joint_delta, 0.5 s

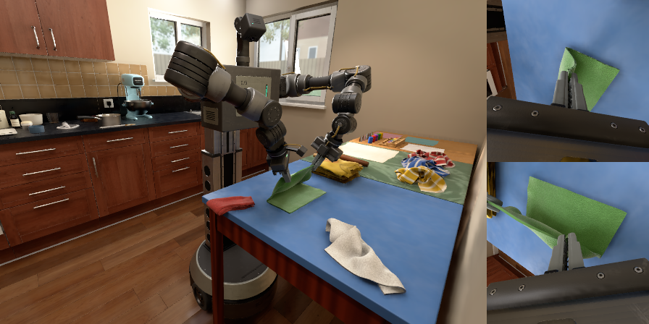R joints 100 35 -121 122 -35 -3 -39, 437 -108 941, 2 49 -87, 52 -75 -41, 4. L joints 98 14 -114 97 -61 31 90, 428 74 940, -42 -15 -90, 90 4 -43, 3. Torso joints 763. Base. Camera 905 -738 1266, -71 62 -33, 66 75 2

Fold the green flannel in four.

R478437497410458525663496 L462423407279488682354499 T499 B500500500
